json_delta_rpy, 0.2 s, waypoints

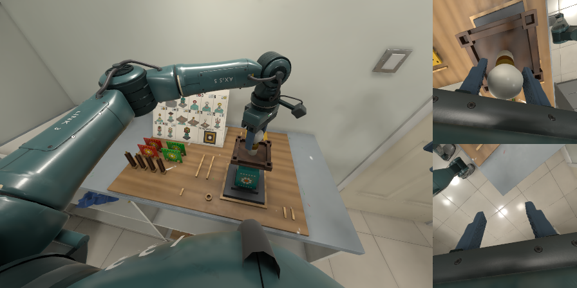R 379 -361 364, 0 1 -100, 88 -47 0, 63. L 469 -31 266, 0 0 -100, -85 52 0, 54. Base. Head 12 43. Camera 110 17 570, 72 15 -68, 21 -98 0

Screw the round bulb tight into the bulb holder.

{"right": {"position": {"x": 0.0, "y": 0.0, "z": 0.1}}, "left": {"position": {"x": 0.0, "y": -0.2, "z": 0.0}, "rotation": {"roll": 0.0, "pitch": 0.0, "yaw": 28.0}}, "base": {"forward": 0.1, "left": 0.0, "turn_left": 0.0}}
